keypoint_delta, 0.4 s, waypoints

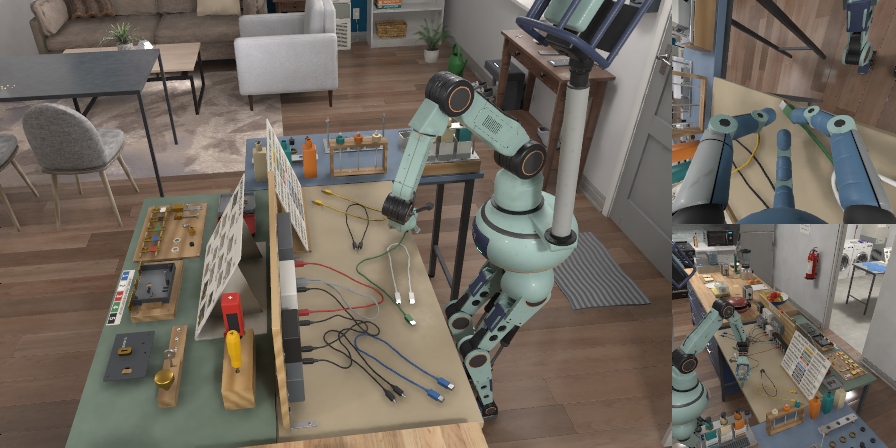R 214 1062 1541, 21 69 70, -21 73 -66, 21, tips 0 -19 146, 16 9 145, -16 10 145. Base. Camera 1965, -1 57 82, 100 2 0

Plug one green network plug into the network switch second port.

R503526513503496503501502497t500499501i502502501m498501501 B500500500
